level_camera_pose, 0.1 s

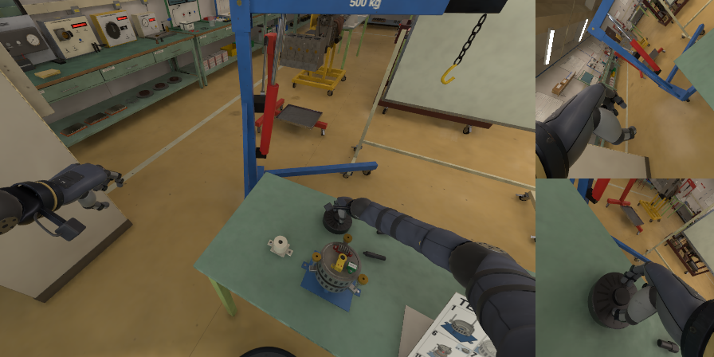R 299 754 510, 0 100 0, 8 0 100, 53, tips 15 12 124, 24 81 125, 7 81 125, -10 40 66, -22 39 60. L -384 401 336, -14 92 38, -34 31 -89, 26, tips 15 -18 124, 15 -75 125, 6 -44 74, -10 -40 66, -21 -39 60. Base. Camera 1603, 0 72 70, 100 0 0
R575688377500600500508500600053t500500500i500500500m500500500r500500500l500500500 L404600334486592538466531411026t500500500i500500500m500500500r500500500l500500500 B500500500

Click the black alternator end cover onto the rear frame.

R575688377500600500508500600047t500505500i500495500m500495500l500500499
